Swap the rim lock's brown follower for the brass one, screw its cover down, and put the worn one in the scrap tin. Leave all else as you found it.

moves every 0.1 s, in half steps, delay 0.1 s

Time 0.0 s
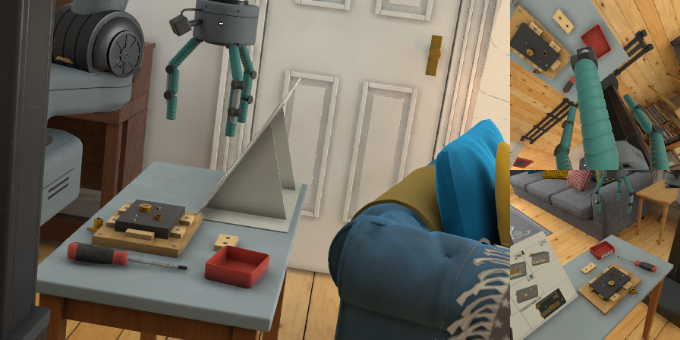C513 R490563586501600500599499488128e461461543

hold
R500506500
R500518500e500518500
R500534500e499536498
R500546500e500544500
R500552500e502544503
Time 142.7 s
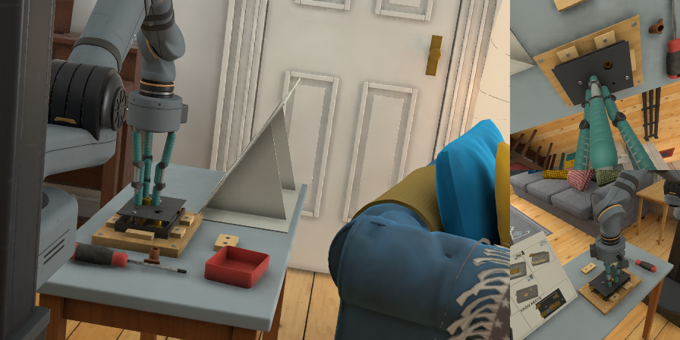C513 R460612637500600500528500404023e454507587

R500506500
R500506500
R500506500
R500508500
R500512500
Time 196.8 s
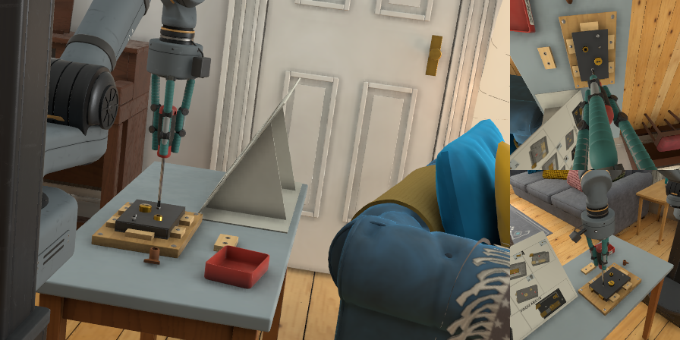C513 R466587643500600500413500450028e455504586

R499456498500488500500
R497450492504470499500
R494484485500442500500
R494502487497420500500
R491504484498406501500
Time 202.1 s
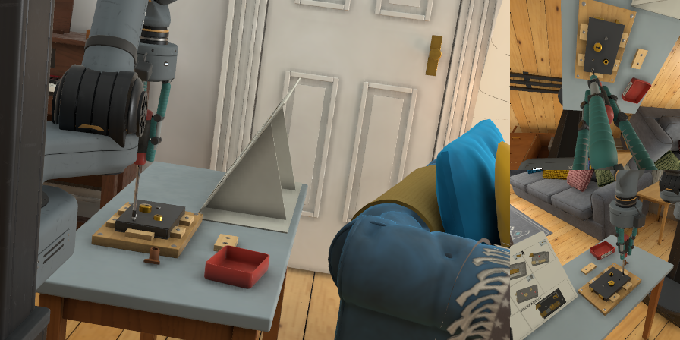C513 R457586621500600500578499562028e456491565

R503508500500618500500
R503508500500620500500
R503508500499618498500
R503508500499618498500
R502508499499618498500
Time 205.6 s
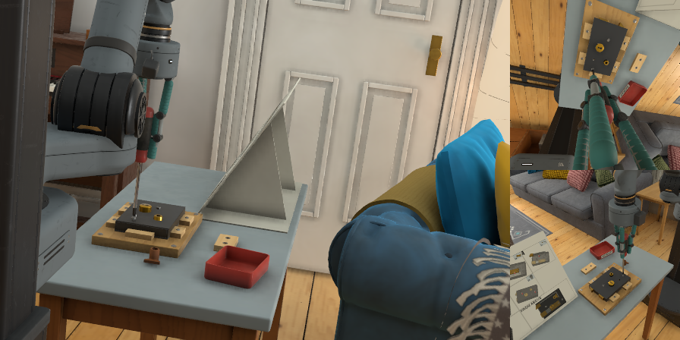C513 R457585621500600500555500584028e456491565

R499500498500382500500
R500500500501382502500
R500500500501390502500
R499498498500432500500
R500498500500478500500
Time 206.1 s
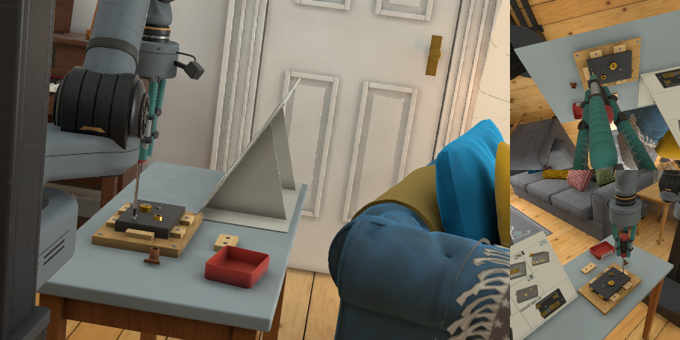C513 R457585620500600500454500589028e456491565

R500500500500496500500
hold
hold
R500504500
R500508500
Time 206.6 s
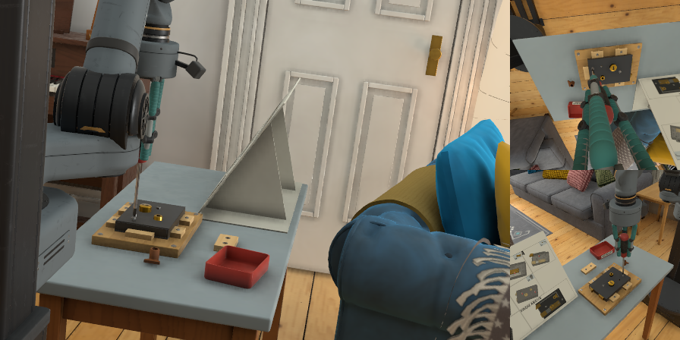C513 R457585620500600500451500587028e456491565

R500510500
R500510500500508500500
R500510500499548498500e503506500
R501508502499594498500
R503508500499614498500
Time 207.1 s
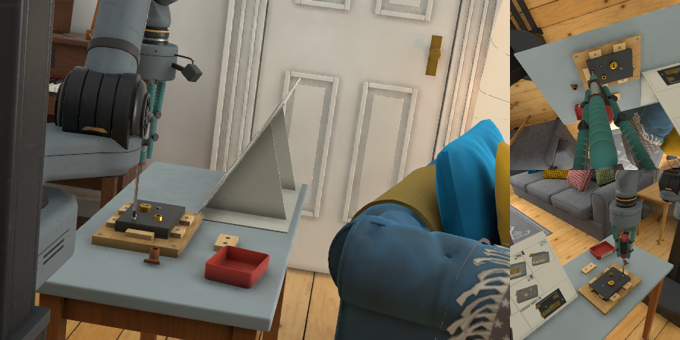C513 R456586620500600500474500597028e456492565

R503508500500618500500
R503508500499620498500
R503508500499620498500
R503508500499620498500
R503508500499618498500
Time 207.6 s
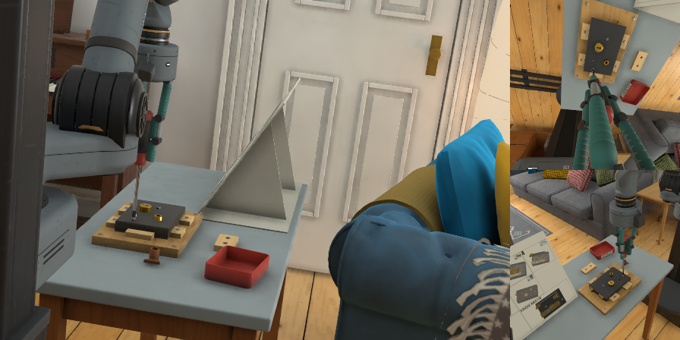C513 R457586621500600500576500566028e456491565

R503508500499618498500
R503508500499620498500
R502508499499620498500e502502499
R502508499500620500500
R503508498500618500500
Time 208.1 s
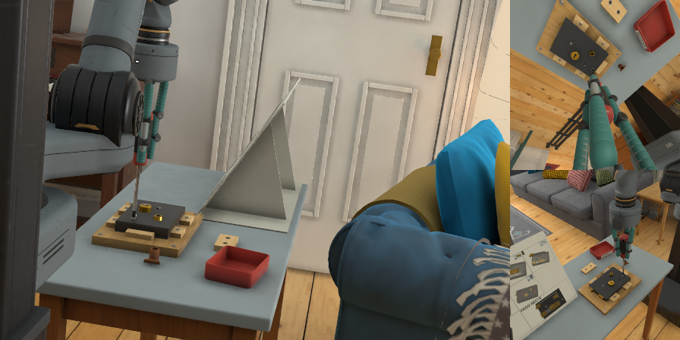C513 R457586621500600500592500460028e455491566

R502508499499618498500
R500508500499620498500
R502508499499620498500
R502508499499620498500
R500508500499620498500
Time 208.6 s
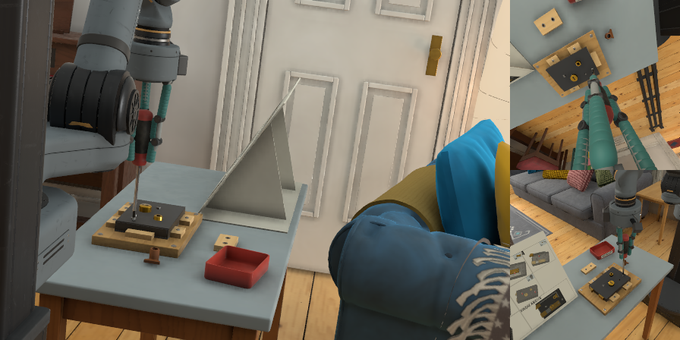C513 R457586620500600500505500400028e454490566

R499508498499620498500
R500508500499620498500
R500508500499620498500
R500506500499612498500e497500502
R500500500499568498500
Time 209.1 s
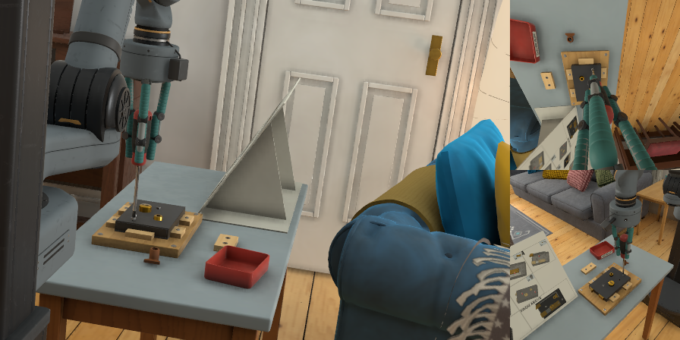C513 R457586620500600500412500453028e452488566

R502492499500516500500
R502490499500456500500
R500492500500408500500
R501498502500386500500
R504502502500382500500
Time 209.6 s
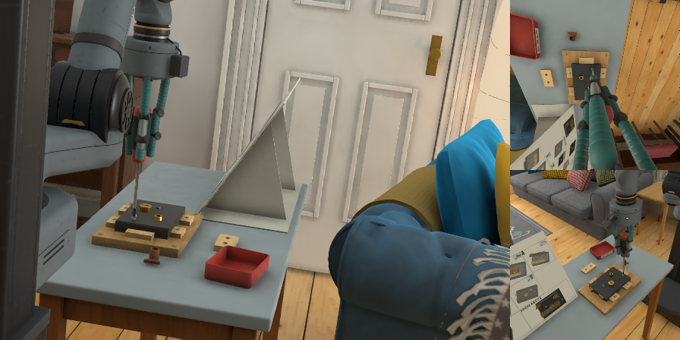C513 R457585620500600500428500430028e452488566

R501500502501382502500
R500498500501384502500
R500498500501384502500
R500500500500382500500
R500500500498382501500
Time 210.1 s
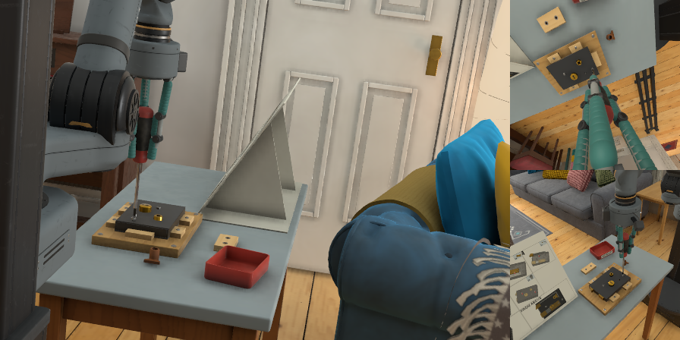C513 R457585620500600500532500405028e454489565

R500500503498382501500
R500500503501382502500
R498500501501384502500
R500500500501384502500
R500500500500382500500
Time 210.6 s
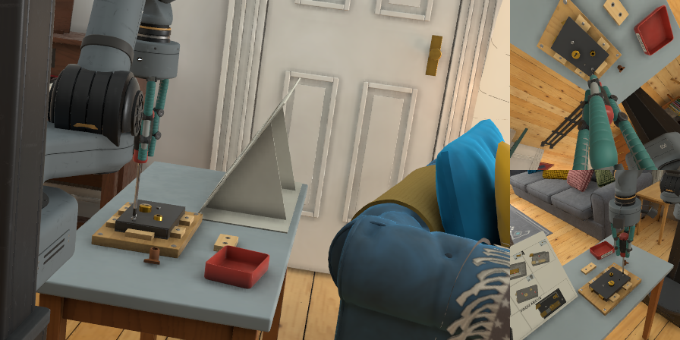C513 R457585621500600500599500487028e455490565

R500500500500382500500
R497500500498380501500e506508498
R497500500498380501500
R500500500501382502500
R500500500501382502500
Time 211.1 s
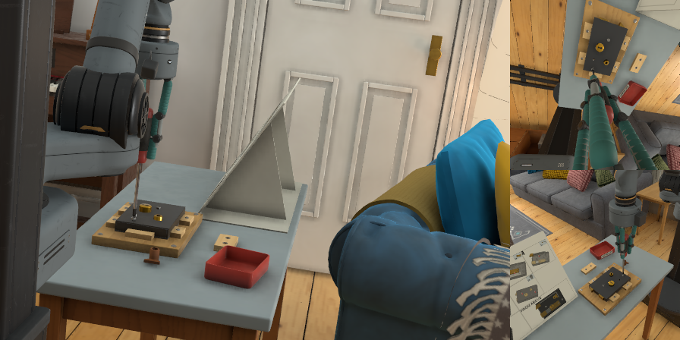C513 R457585621500600500554500584028e456492565

R499498498500382500500
R499498498500382500500
R499500498500390500500
R502500499500432500500
R502500499500478500500
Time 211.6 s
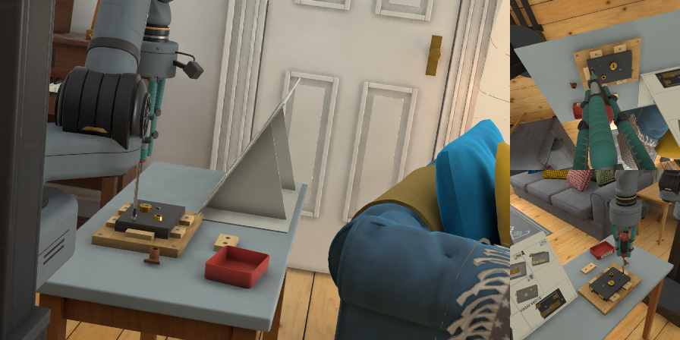C513 R457585620500600500454500589028e456492564

R500500500500496500500
hold
hold
R500504500
R500510500
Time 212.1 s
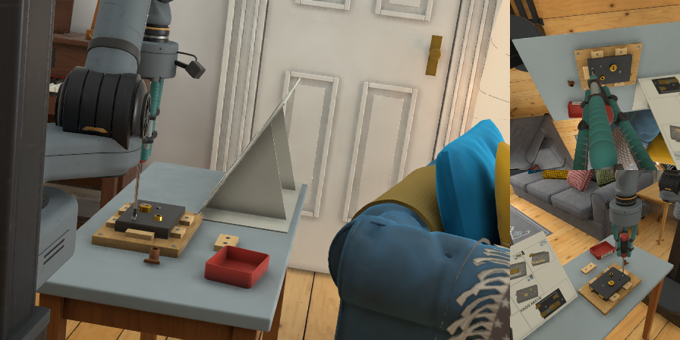C513 R457585620500600500450500587028e456492564

R499512498
R500510500500508500500
R500510500500550500500
R501508502498594501500
R501508502497614500500
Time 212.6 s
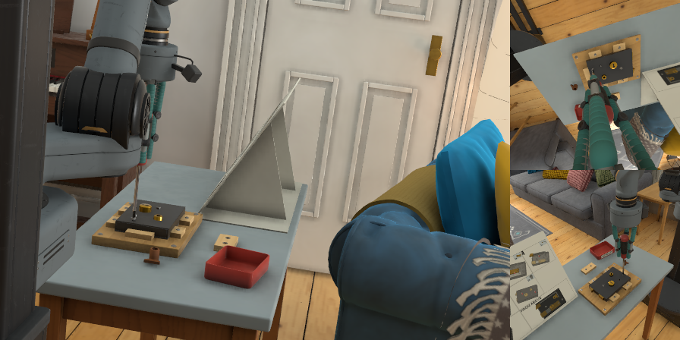C513 R456586620500600501474499597028e456492565

R501508502499618498500e501504502
R500508500499620498500
R503508500500620500500
R503508500500620500500
R503508500500620500500
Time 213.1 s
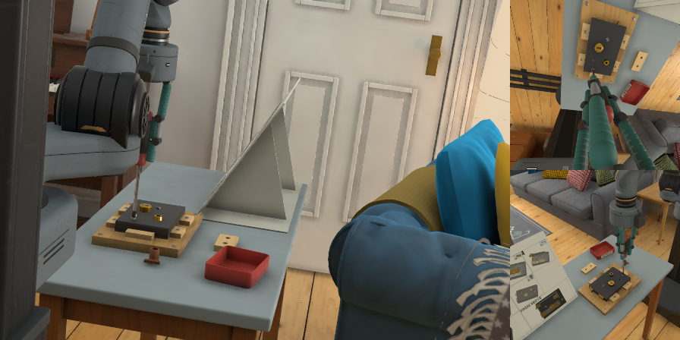C513 R457586621500600500575500566028e456492565

R502508499500620500500
R503508500498620501500
R501508502497618500500
R500508500499620498500
R499508498499618498500
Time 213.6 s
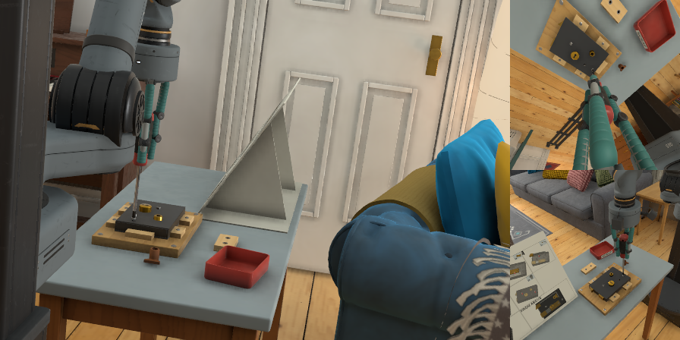C513 R457586621500600500592500460028e455491566

R502508499500618500500e500500500
R502508499500620500500e502502499
R500508500500620500500
R500508500499620498500
R500508500499618498500
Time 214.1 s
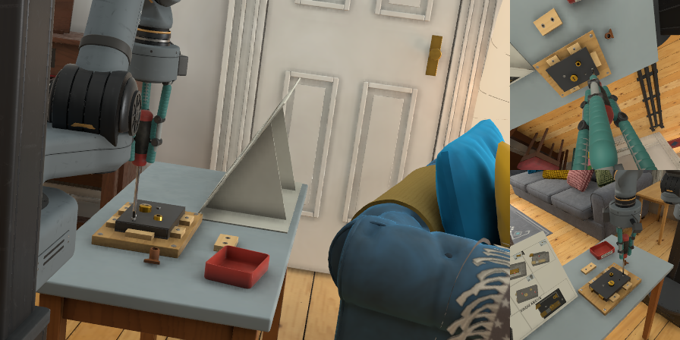C513 R457586620500600500504500400028e454490566

R499508498499618498500
R499508498500620500500
R500508500499620498500
R498506501497610500500
R498500501499570498500
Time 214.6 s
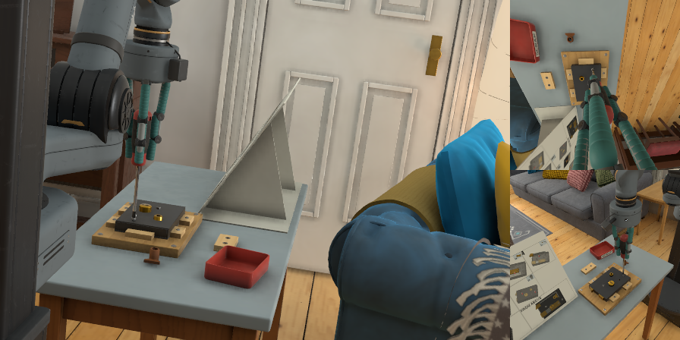C513 R457586620500600500412500452028e452489566

R500492500500518500500
R502490499500454500500
R502492499500406500500
R501498502500386500500e513506498
R501500502500384503500
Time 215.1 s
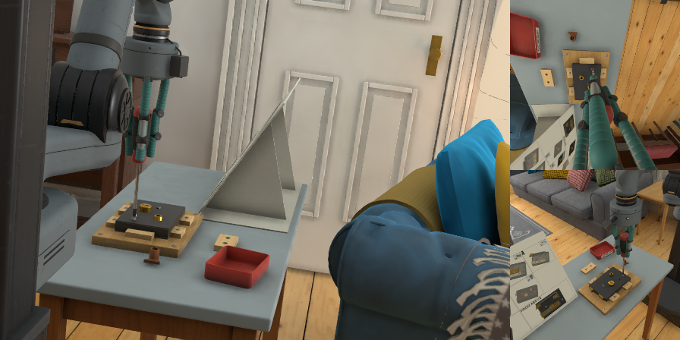C513 R457585620501600500429500430028e452488566

R501500502500384503500
R500500500501382502500
R498500501501382502500
R501500502501384502500
R501500502501382502500
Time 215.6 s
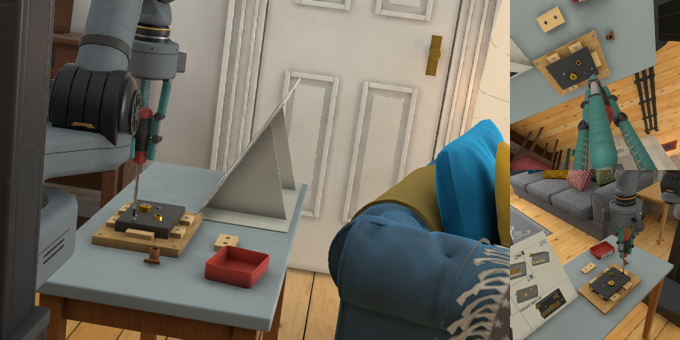C513 R457585620500600500532500405028e454490565

R500500500500382500500
R498498501500384500500
R498498501498382501500
R500500500498382501500
R500502500501382502500
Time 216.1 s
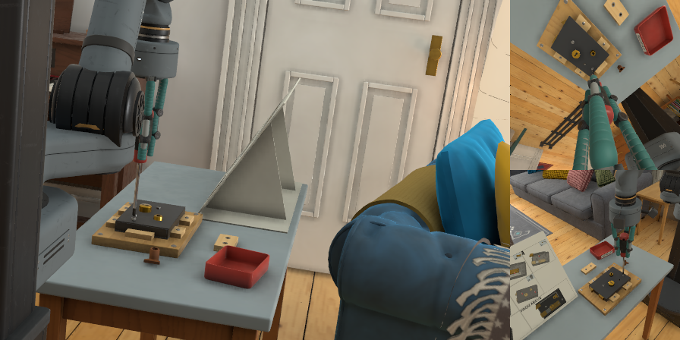C513 R457585621500600500599500488028e455490565

R498500501501382502500
R497500500500382500500
R500500500500382500500
R500500500498382501500
R499498498498382501500
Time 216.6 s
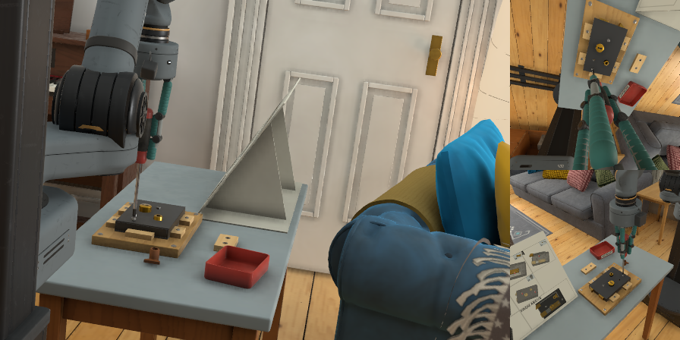C513 R457585621500600500554500584028e456491565

R499500498500382500500e505506494
R499500498501382502500
R502500499501392502500
R501500502501434502500
R500500500500476500500
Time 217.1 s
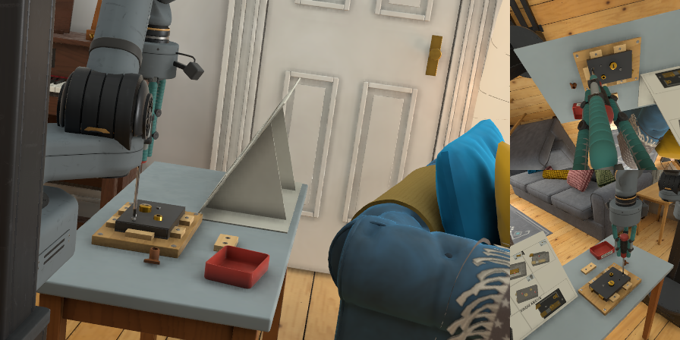C513 R457585620500600500455500589028e457492564

hold
R500498500
hold
R500504500
R500510500
R500510500
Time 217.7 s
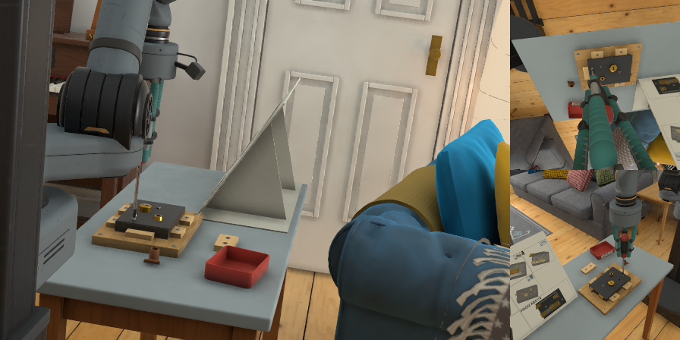C513 R457586620500600500451500587028e457492564

R500508500500508500500
R500510500500548500500
R501510502499594498500
R501508502499614498500
R501508502500618500500
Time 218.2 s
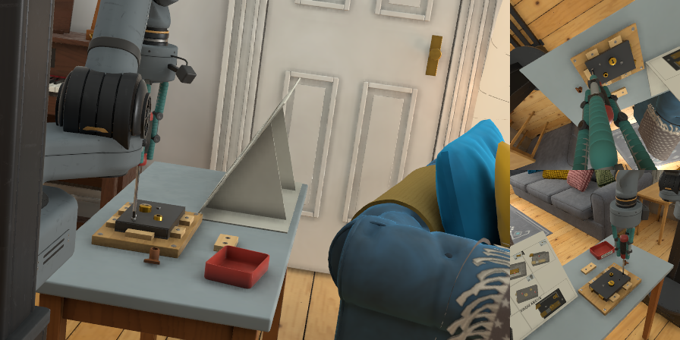C513 R456586620500600500496500600028e456492565

R503508500500620500500
R503508500500620500500
R501508502497620500500
R501508502499620498500e502506503
R502508499500620500500e503504500
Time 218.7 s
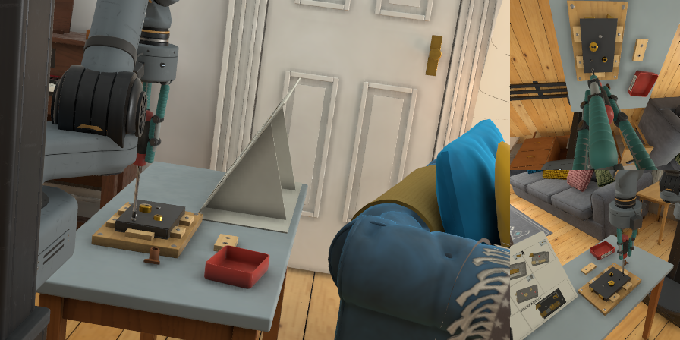C513 R457586621500600500588500547028e456491566

R503508498501618502500e503500500
R502508499500620500500
R500508500499620498500
R500508500499620498500
R502508499500620500500
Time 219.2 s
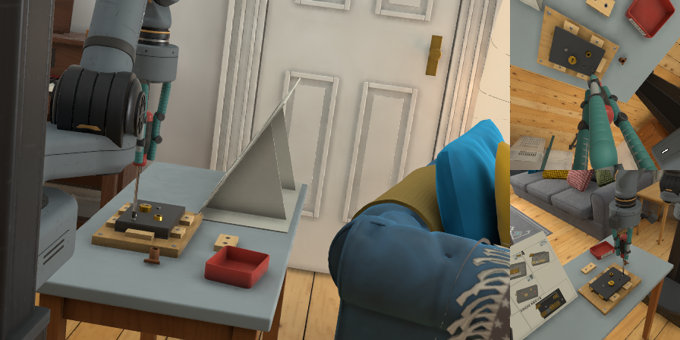C513 R457586620500600500581500441028e455491565

R502508499500620500500
R500508500500618500500
R500508500499618498500
R500508500499618498500
R500508500499620498500e500500503
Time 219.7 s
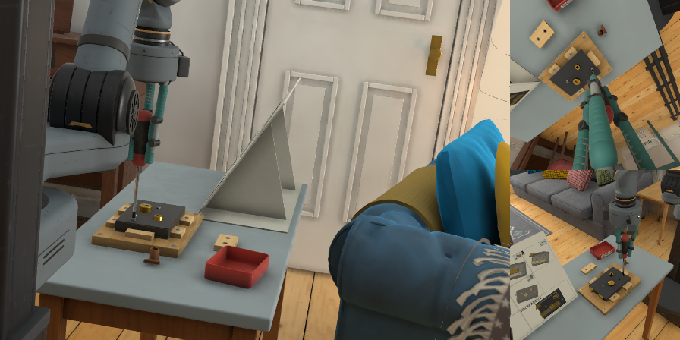C513 R457586620500600500482500402028e454490566

R500508500500620500500
R500508500500618500500
R498506501499610498500
R498500501499570498500
R500492500500518500500
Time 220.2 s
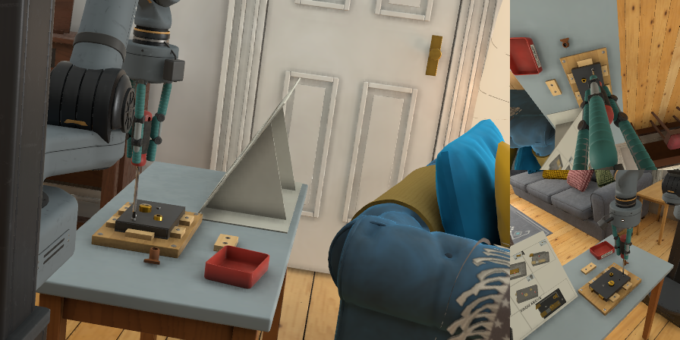C513 R457586620500600500406500466028e453489566

R502490499501456502500
R502492499500406500500
R501498502500386500500
R501500502501384502500
R500500500501384502500
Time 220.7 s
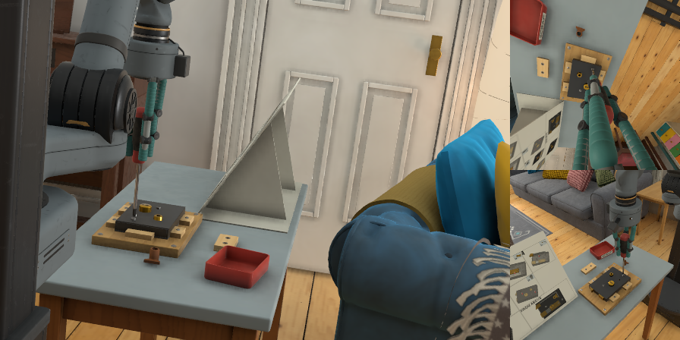C513 R457585620500600500446500416028e453489566

R502500499501382502500
R501500502500382500500
R501500502500384500500
R500500503500382500500
R498500501500382503500
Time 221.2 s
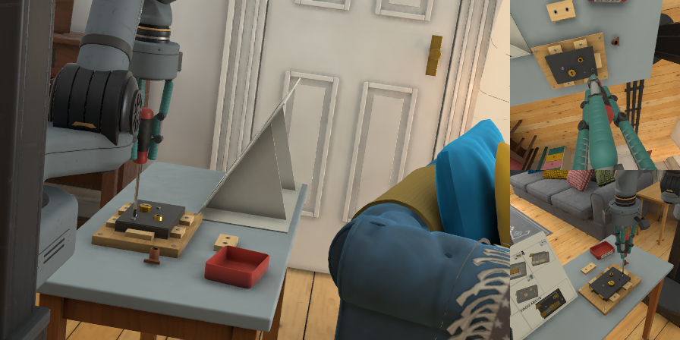C513 R457585620500600500552500414028e454490565

R500500500500382503500e509508499
R500500500501382502500
R500500500500382500500
R498498501500382500500
R498500501500384500500
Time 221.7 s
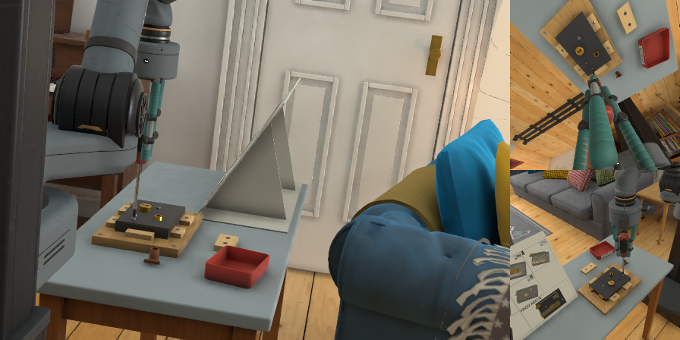C513 R457585621500600500600500510028e456491565

R500500500501382502500
R497500500500382503500
R497500500500382500500
R500500500500382500500
R502498499500382500500
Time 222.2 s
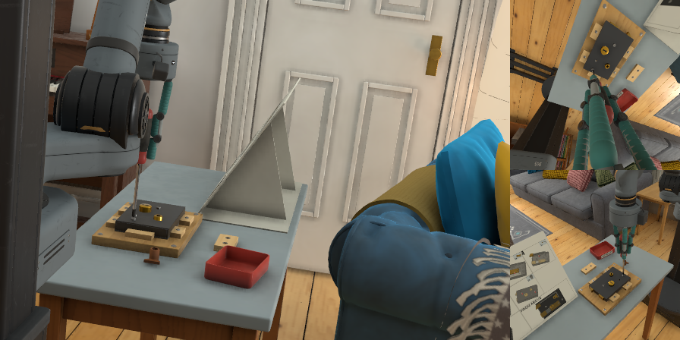C513 R456585621500600500534500594028e456491565

R500500500500384500500
R499500498500390500500
R499500498500432500500
R500500500500476500500
R500500500
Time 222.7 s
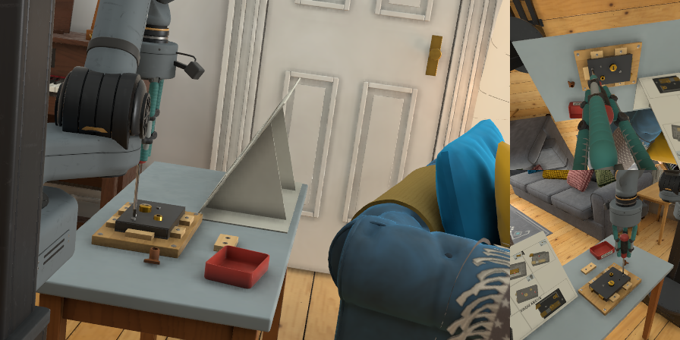C513 R456585620500600500451500587028e456492565

hold
R499500498500500500500
R500504497
R502508499
R500510500e506508498
R500510500500508500500
